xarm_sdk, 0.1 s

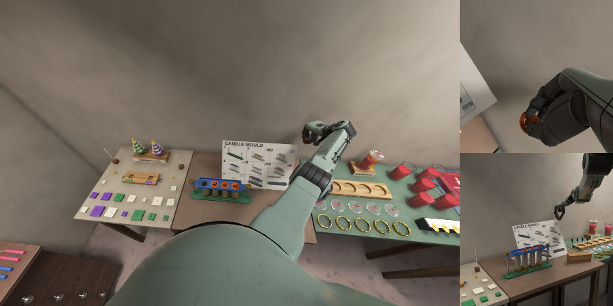R 668 -563 268, 16 -16 -98, 98 12 14, 5, tips 19 43 149, 31 67 150, 8 66 149, -14 52 68. Base. Camera 105 -13 949, 62 -11 -78, -17 -99 0
arm.set_servo_cartesian([667.6, -562.7, 268.1, 171.9, 9.9, 95.5])
arm.set_gripper_position(34)
arm.move_thumb(18.7, 42.8, 148.5)
arm.move_index(31.2, 67.4, 150.0)
arm.move_middle(7.7, 65.6, 149.3)
arm.move_ring(-13.9, 51.7, 67.6)
base.move(0.0, 0.0, 0.0)

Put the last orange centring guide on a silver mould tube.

arm.set_servo_cartesian([667.7, -563.0, 289.8, 171.9, 9.9, 95.5])
arm.set_gripper_position(0)
arm.move_thumb(20.6, 49.8, 146.5)
arm.move_index(29.7, 61.8, 148.3)
arm.move_middle(7.6, 63.6, 148.4)
arm.move_ring(-13.9, 51.1, 67.8)
base.move(-0.1, 0.0, 0.0)
